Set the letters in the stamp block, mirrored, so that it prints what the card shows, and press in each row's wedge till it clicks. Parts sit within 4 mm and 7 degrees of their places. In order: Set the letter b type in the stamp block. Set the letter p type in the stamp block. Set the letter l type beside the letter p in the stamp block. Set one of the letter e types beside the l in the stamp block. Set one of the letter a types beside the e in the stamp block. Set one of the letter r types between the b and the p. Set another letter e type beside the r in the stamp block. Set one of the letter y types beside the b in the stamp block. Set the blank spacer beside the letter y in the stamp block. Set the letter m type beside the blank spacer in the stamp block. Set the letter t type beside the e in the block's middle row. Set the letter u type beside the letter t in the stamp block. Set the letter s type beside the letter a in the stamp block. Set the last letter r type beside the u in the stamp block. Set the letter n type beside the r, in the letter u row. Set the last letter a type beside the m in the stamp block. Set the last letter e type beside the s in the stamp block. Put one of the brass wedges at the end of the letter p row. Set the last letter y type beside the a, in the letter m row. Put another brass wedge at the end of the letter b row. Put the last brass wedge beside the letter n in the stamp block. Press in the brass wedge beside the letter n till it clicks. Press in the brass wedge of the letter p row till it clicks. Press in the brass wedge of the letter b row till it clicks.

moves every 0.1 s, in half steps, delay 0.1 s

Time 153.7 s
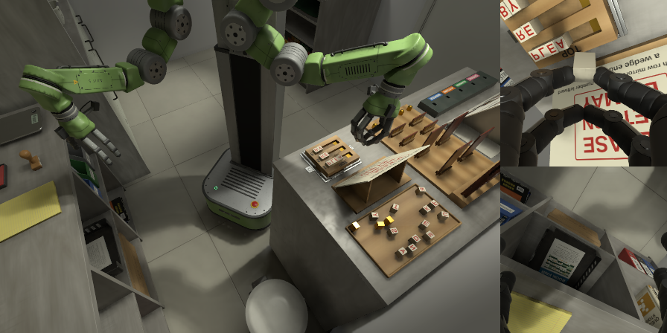C554 R367657388500600500589500455126t518426647i518574647m482574647r482426647e407621448 L577653390479595478598520495013t518515646i518486646m482494643r482507643e520613430

L422536535487580501500e449498519
L433530530487580501500t500492497i500512496m500504499r500496499e463498515
L448526526487572501500i500511496m500502499r500498499e473496512
L461522520489562500500t500493497i500509496m500501499r500499499e478498510
L473516514493546499500t500494498i500508497m500500499r500501500e486498508
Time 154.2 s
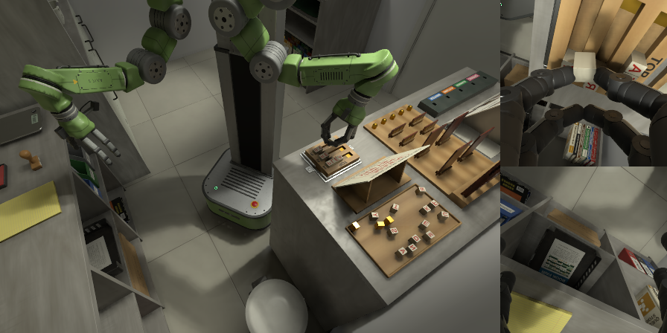C554 R366657388500600500589500455126t518426647i518574647m482574647r482426647e407621448 L556663398467593486569514429013t518515646i518486646m482494644r482507644e506613435

L484510509496528500500t500495498i500507497m500499500
L494504505498512501500t500493497i500510496m500502499r500498499
Lt500491496i500512495m500505498r500495498
Lt500490496i500514495m500506498r500494498
L501498502500500500500t500490496i500516494m500507497r500493497
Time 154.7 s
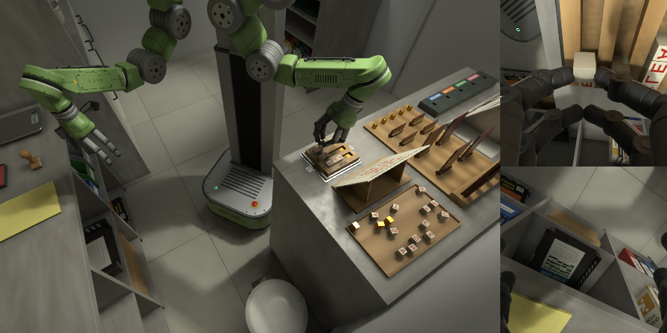C554 R366657388500600500589500455126t518426647i518574647m482574647r482426647e407621448 L552665401464593491550511414013t518515646i518485646m482494643r482507643e504613436

L501500502
L502510499502500499500i500515494
L503520497503500497500i500514495m500505498r500495498
L502522499
L501516502t500491496i500513495m500504498r500496498
L502508499t500492497r500496499
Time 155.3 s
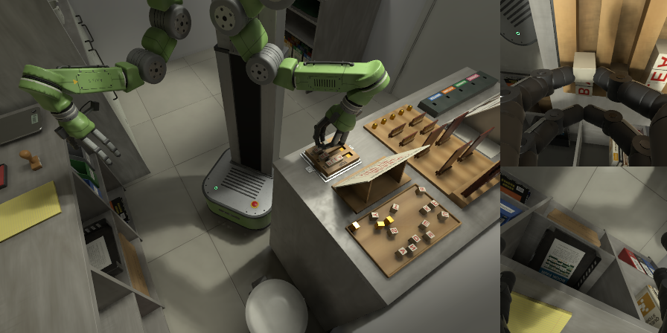C554 R366657388500600500589500455126t518426647i518574647m482574647r482426647e407621448 L552669400465594492550511414013t518514646i518486646m482494643r482507643e504616437

L502504499i500512496m500503499r500497499
L501506502495500498500
L498506505489500494500
L495506504488500492500t500493497i500511496m500502499r500498499
L493506503489500494500
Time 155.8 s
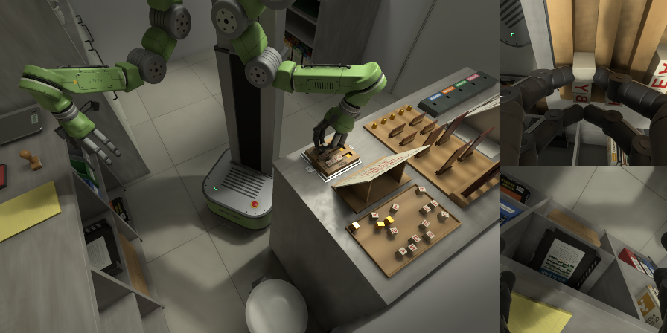C554 R367657388500600500589500455126t518426647i518574647m482574647r482426647e407621448 L552671400467594489550507414013t518514646i518485647m482494644r482507644e503619437

L495506502494500496500t500494498i500510497m500501500r500499500
L498506501i500510496
L500504500m500502499r500498499
hold
L501500502t500494498i500508497m500501500r500499500
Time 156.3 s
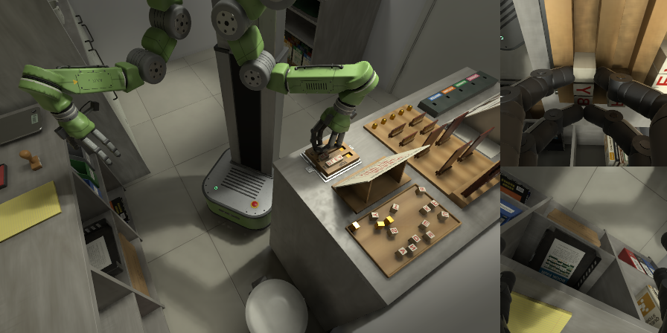C554 R366657388500600500589500455126t518426647i518574647m482574647r482426647e407621448 L551672400470594484550501414014t518515646i518485646m482493644r482507644e499622438

Lm500499500r500501500
Lt500496498i500506498m500499500
Lt500499500i500502500m500501500r500499500
Lt500501500i500499500m500501500r500499500
Lt500501500i500499500m500499500r500501500
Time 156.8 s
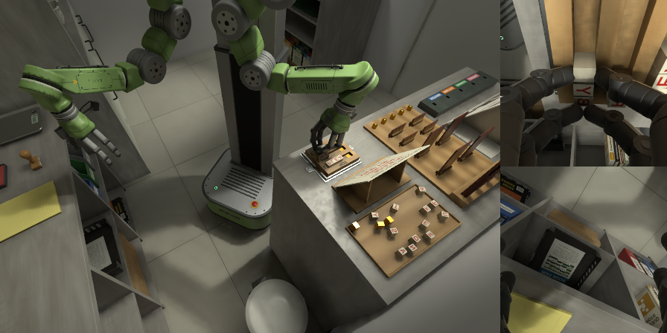C554 R366657388500600500589500455126t518426647i518574647m482574647r482426647e407621448 L551673400470594484550501414015t518515646i518485647m482493644r482508644e499622438

Lt500502500i500498500m500498500r500502500
Lt500502500i500498500m500497500r500503500
Lt500503500i500498500m500497500r500503500
hold
Lm500497500r500503500
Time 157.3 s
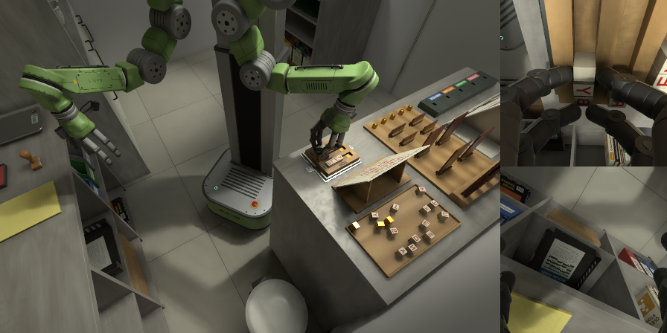C554 R366657388500600500589500455126t518426647i518574647m482574647r482426647e407621448 L551673400470594484550501414021t518519647i518482647m482490644r482511644e499622438

Lt500499500m500494502r500505502
L501498502t500500499i500498500m500493502r500507502
L501486502t500501500m500493502r500506502
L503474501t500501500r500504501
L509460496500494504500r500503501
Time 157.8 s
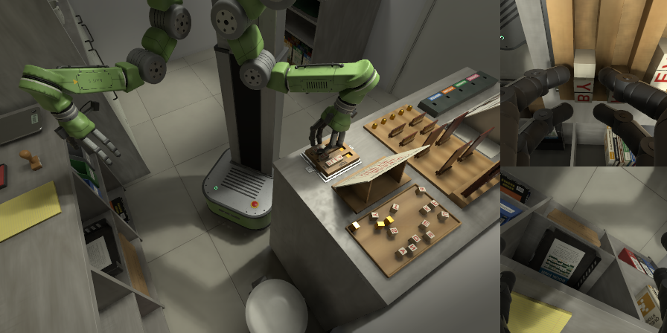C554 R367657388500600500589500455126t518426647i518574647m482574647r482426647e407621448 L551670400471594484550501414024t518520646i518480647m482482646r482518646e499621438

L522454490502486510500
L547460479507466515500m500499500
L572470465508446518500
L588474458514434520500
L593474458520428520500e594476466
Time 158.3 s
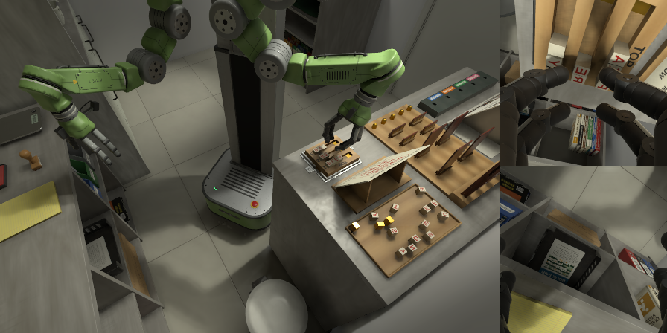C554 R366657388500600500589500455126t518426647i518574647m482574647r482426647e407621448 L563661394465591479573513433025t518520647i518480647m482480646r482520647e511612433

L591464459524424515500e587480469
L587452459528424509500e578480469
L580436459531424501500e563478469
L572428461532426492500e550472469
L563426456531426486500e538472467
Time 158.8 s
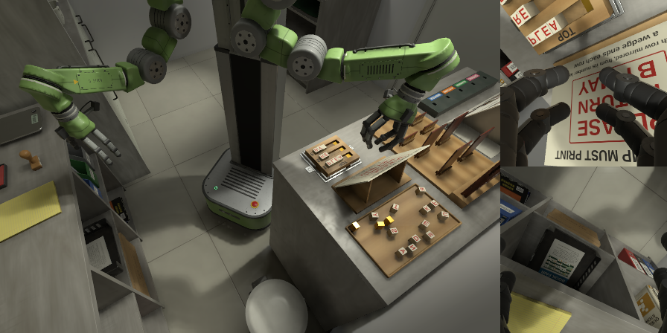C554 R367657388500600500589500455126t518426647i518574647m482574647r482426647e407621448 L587648382471594480596529501025t518520647i518480647m482480646r482520647e533604425

L559430451529424482500
L557446441526424480500
L555466431523426479500
L552492421521426479500
L551516413518424481500
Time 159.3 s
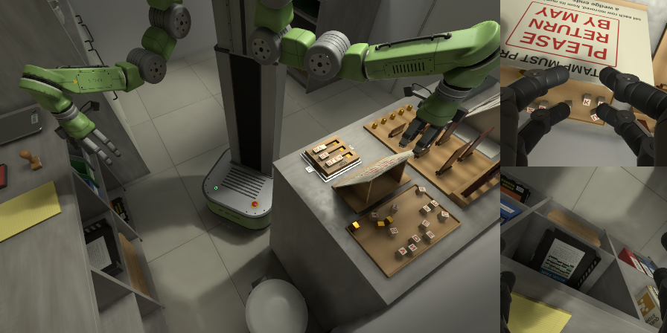C554 R367657388500600500589500455126t518426647i518574647m482574647r482426647e407621448 L603634366497600495573506568025t518520647i518480647m482480646r482520647e544596413

L547536409513426481500
L540552409509430481500
L536564414504432480500
L529572419500434480500
L522580427495436480500
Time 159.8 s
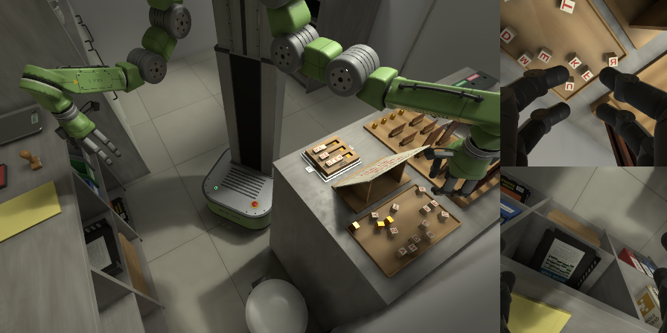C554 R367657388500600500589500455126t518426647i518574647m482574647r482426647e407621448 L616647341512599510513489598025t518520647i518480647m482480646r482520647e554594392

L515588432493436479500e513510446
L508588444489442481500
L503580457487450482500
L501558473489464485500
L499538487494478492500
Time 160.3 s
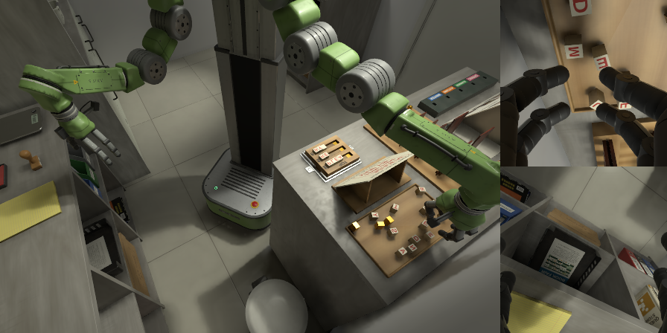C554 R367657388500600500589500455126t518426647i518574647m482574647r482426647e407621448 L619668325522597513460497591025t518520647i518480647m482480646r482520647e558594378

L498518496
L499506503497498499500
hold
hold
hold
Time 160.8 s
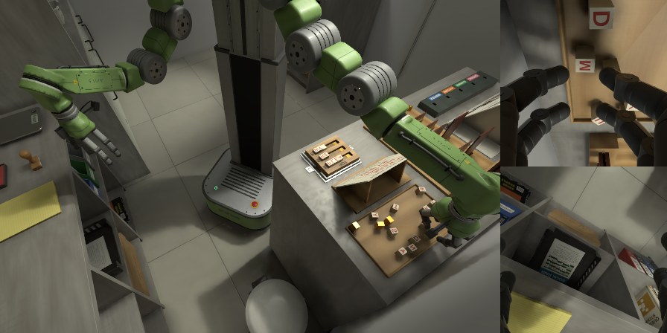C554 R367657388500600500589500455126t518426647i518574647m482574647r482426647e407621448 L619672324523596513453500589025t518520647i518480647m482480646r482520647e558595376

hold
L497496503
hold
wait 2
L497508503500498500500
L495518504
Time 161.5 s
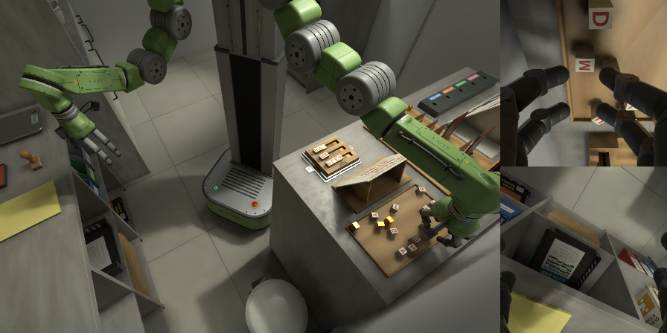C554 R367657388500600500589500455126t518426647i518574647m482574647r482426647e407621448 L619672324523596512454500589025t518520647i518480647m482480646r482520647e558595376

L497518503
L499514503
L500508504
L498504505t500497500i500504500m500502500r500497500
Lt500495500i500506500m500504500r500495500
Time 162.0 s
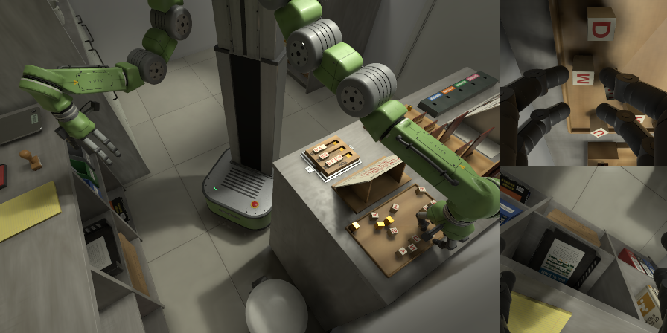C554 R367657388500600500589500455126t518426647i518574647m482574647r482426647e407621448 L619677324523596513453499588025t518520647i518480647m482480646r482520647e559596375

L499498503t500495500m500504500r500495500
Lt500496500m500504500r500496500
Lt500496498i500508497m500506498r500493497
Lt500490495i500518492m500514494r500485493
L499496503t500486493i500523489m500519491r500480490
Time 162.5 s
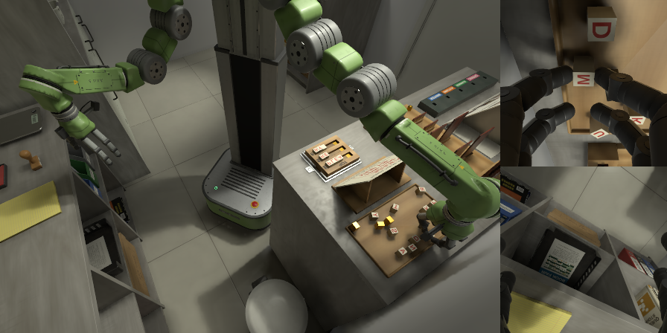C554 R367657388500600500589500455126t518426647i518574647m482574647r482426647e407621448 L619677324523596513453500588015t518515647i518484647m482486646r482513646e559596375

L499484503t500485493i500522489
L497468503i500523489m500513494r500488494
L496440506501500497500t500485494
L494416511504502498500r500488494
L490402526507506497500e482492519
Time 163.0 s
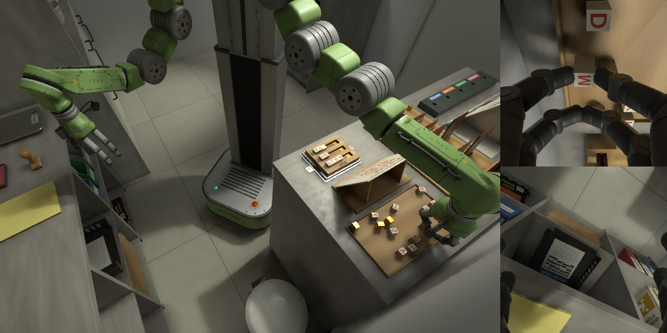C554 R367657388500600500589500455126t518426647i518574647m482574647r482426647e407621448 L619670324524596513453500588012t518514646i518486646m482494643r482505642e557595377

L484398542511510495500e475500527
L478402558517516494500
L472408570521518493500t500486494i500521490m500510495r500490495
L467420578522518495500
L464428585524520496500t500487495i500520491m500509496r500491496
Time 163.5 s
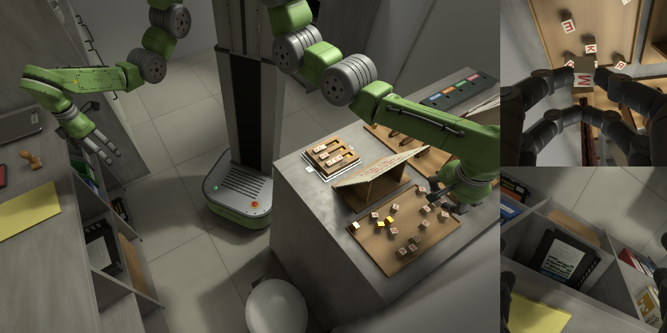C554 R367657388500600500589500455126t518426647i518574647m482574647r482426647e407621448 L614644336531593520463492593012t518514646i518486646m482494643r482505642e549595385

L459444593524520496500
L454458598521518497500
L451478597516514502500t500488495i500518492m500508496r500492496
L451500595511508506500t500489495m500507497r500493497e455524566
L449530587506502513500i500516493m500506497r500494497e461534564
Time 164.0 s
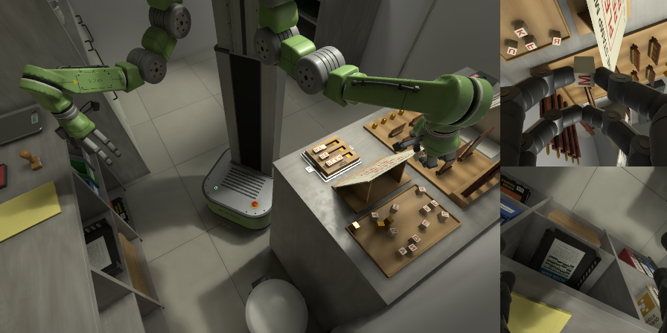C554 R367657388500600500589500455126t518426647i518574647m482574647r482426647e407621448 L603631361538588529480477595013t518515646i518486646m482493643r482505642e536599402

L446554579499496518500e463538563
L443568574497488519500e462528561
Re500498500 L440570571497482517500i500517493m500507497r500493497e460524558
Re500496500 L433566570496478515500e455526560
L431560571495476509500
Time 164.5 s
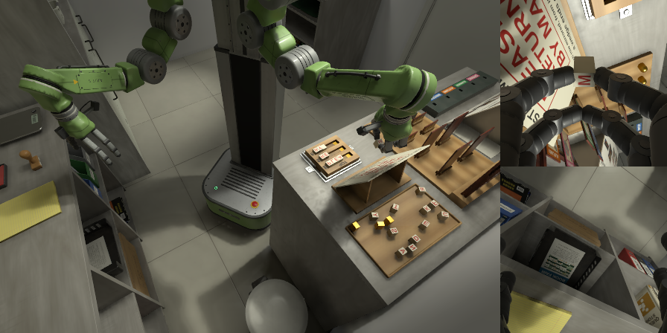C554 R367657388500600500589500455126t518426647i518574647m482574647r482426647e407621448 L587645381525592530478476594013t518515646i518486646m482493643r482505642e525608420

L428558574493474503500
L428556574488474499500
L433550570487478495500
L442544561489480494500
L461532544491486495500
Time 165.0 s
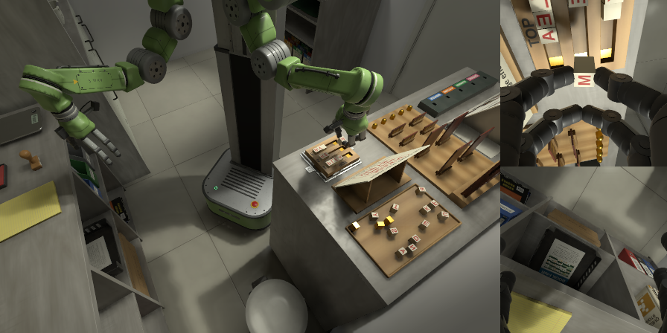C554 R367657388500600500589500455126t518426647i518574647m482574647r482426647e407621448 L568660400518595525458484589013t518515646i518486646m482493643r482505643e507614441

L477520528495492498500
L491510513498496501500
hold
L501500502
hold
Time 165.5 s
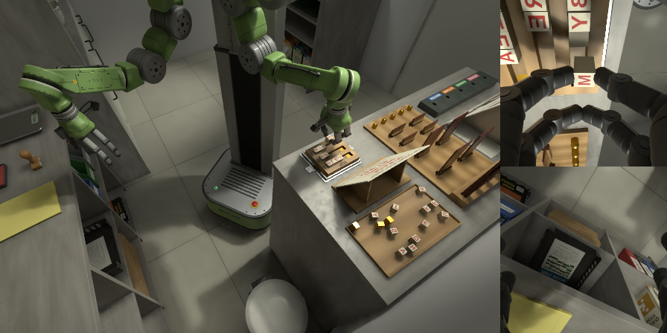C554 R366657388500600500589500455126t518426647i518574647m482574647r482426647e407621448 L562665406518596522451489586013t518515646i518486646m482493643r482505643e499614449

L501500502
L502512499501500502500e505510496
L503522497
L504522498501500502500
L503516501
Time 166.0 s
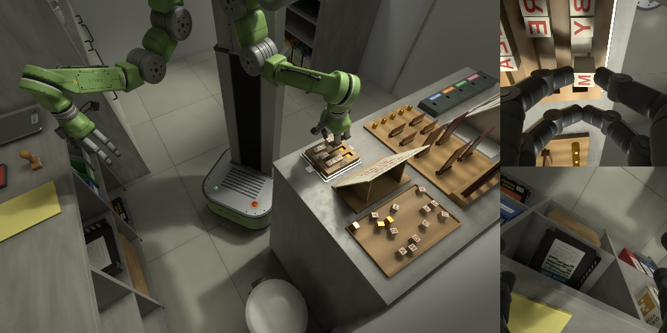C554 R366657388500600500589500455126t518426647i518574647m482574647r482426647e407621448 L562668406517596523451488586013t518515646i518486646m482493643r482505643e500616448

L502508499
L502504499
L501506502495500498500
L498508505490500493500
L494506507488500492500
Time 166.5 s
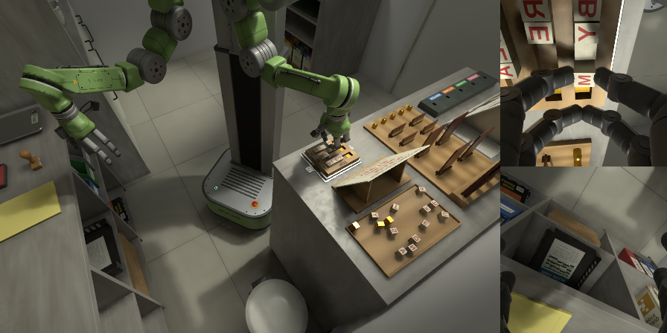C554 R367657388500600500589500455126t518426647i518574647m482574647r482426647e407621448 L562671406518596521451491586013t518515646i518486646m482493643r482505643e499617448

L494506505489500494500
L494506501492500497500
L493508499497500499500
hold
hold
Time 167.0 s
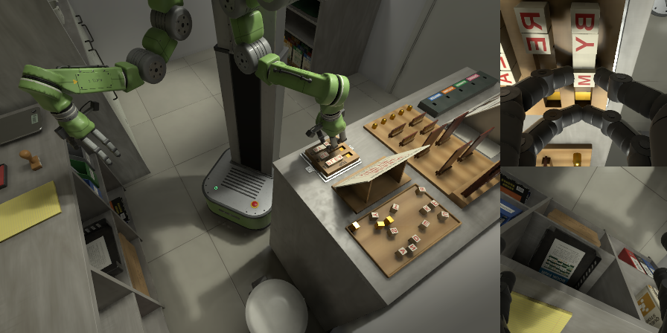C554 R366657388500600500589500455126t518426647i518574647m482574647r482426647e407621448 L560672406522597514450498587013t518515646i518486646m482493643r482505643e495617453

hold
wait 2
L503500501
L504500500
hold
hold
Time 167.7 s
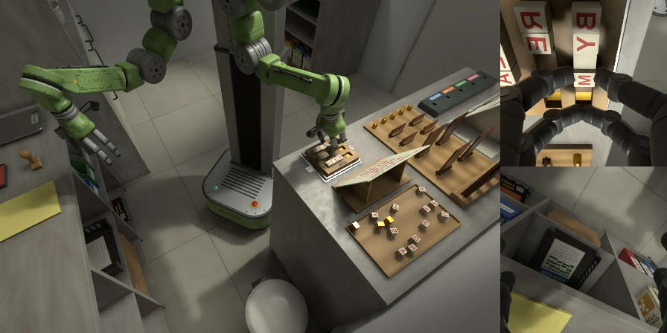C554 R366657388500600500589500455126t518426647i518574647m482574647r482426647e407621448 L561673406522597514450498587013t518515646i518486646m482493643r482505643e495617453

hold
L501500502t500494498i500509497m500504499r500496499
Lt500501500i500501500m500501500r500499500
Li500499500m500499500r500501500
Lt500501500i500498500m500498500r500502500
Lt500501500r500502500
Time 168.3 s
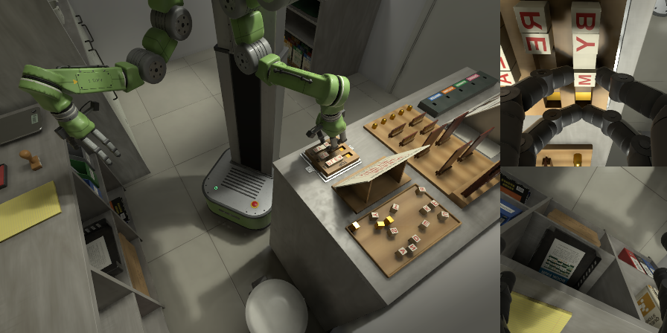C554 R366657388500600500589500455126t518426647i518574647m482574647r482426647e407621448 L561673406522597514450498587016t518516646i518485647m482492644r482506643e495617453

Lt500502500i500498500m500498500r500502500
hold
Lm500496501r500506501
Li500499500m500494502r500508502
Lm500493502r500508502
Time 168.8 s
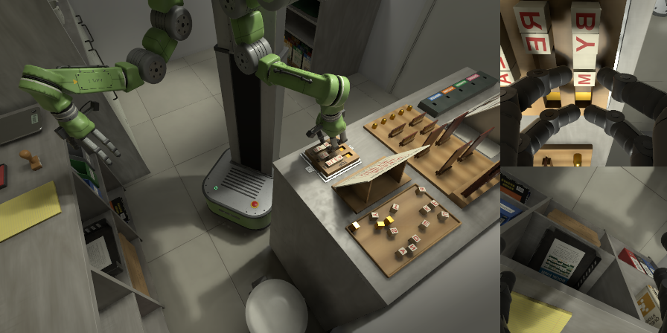C554 R366657388500600500589500455126t518426647i518574647m482574647r482426647e407621448 L561673406522597514450498587020t518518646i518482647m482489644r482509643e495617453

L501492502t500501500i500498500m500493502r500507502
L501480502e502504499
L507464501500498500500t500501500r500503501e508510490
L519448498503494501500r500502501e521512473
L540442491506488504500e541506446
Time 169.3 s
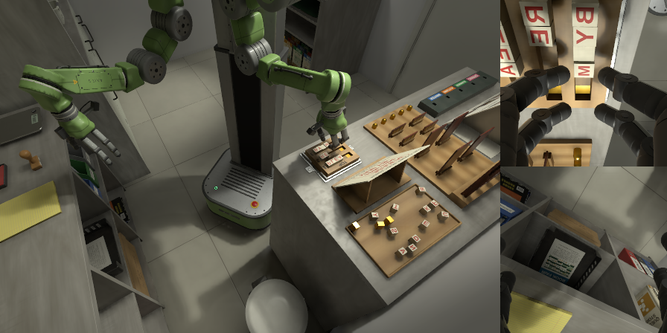C554 R366657388500600500589500455126t518426647i518574647m482574647r482426647e407621448 L561668406522597515450498586023t518519646i518480647m482481646r482519646e496618452

L567448483510478507500e566494422
L589456479510470507500
L599464477510466502500
L604470477508460499500
L607472476505456496500
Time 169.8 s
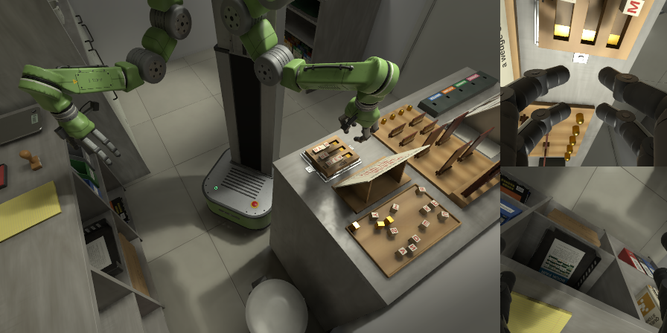C554 R366657388500600500589500455126t518426647i518574647m482574647r482426647e407620448 L580655401513596526432490573023t518520646i518480647m482481646r482520647e514615432

L604468473502450490500e597470434
L601462470499442483500
L589454464495434478500
L570446460491428475500
L549446449492426473500
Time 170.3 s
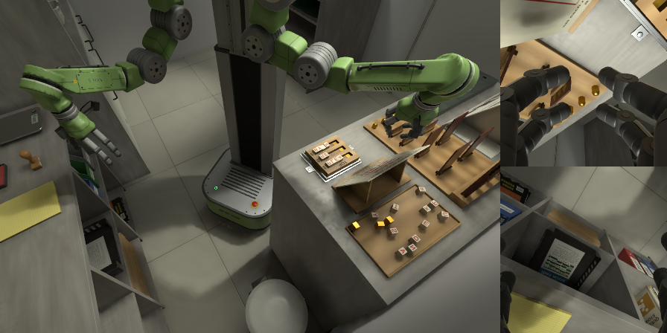C554 R367657388500600500589500455126t518426647i518574647m482574647r482426647e407621448 L607646393507594532405497530023t518520646i518480647m482481646r482520647e540603415

L528452437494424472500
Re500502500 L511464423497424475500e533448448
Re500504500 L499482410499424478500e536460438
L491506403501424482500e535474432
L484530402502428486500e533486428
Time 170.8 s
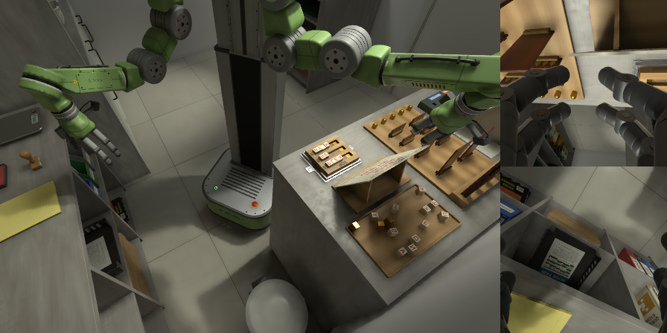C554 R367657388500600500589500455126t518426647i518574647m482574647r482426647e407621448 L614635374504594534410519460023t518520646i518480647m482481646r482520647e552588401

L474550409502438495500e534494430
L466568421502448505500e536500438
L461582439498460514500
L457590458489474518500
L456592476481484517500
